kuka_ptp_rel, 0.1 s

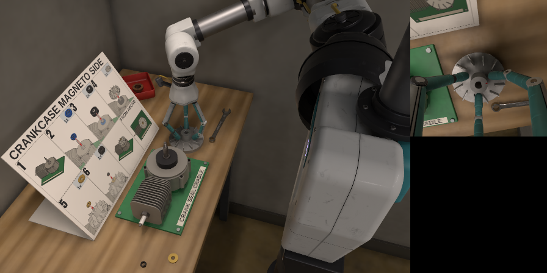R joints 63 78 -86 107 -103 71 -19, 394 -379 34, 0 -1 -100, -64 -77 1, 42, tips 0 -27 199, 24 14 200, -24 14 200. Torso joints 434. Base. Camera 81 346 815, 23 -67 -71, -94 -33 0

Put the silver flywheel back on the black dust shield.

GRIP(31.5)
SET_thumb({thumb_x 0.0, thumb_y 1.2, thumb_z 0.0})
SET_index({index_x -1.0, index_y -1.0, index_z 0.0})
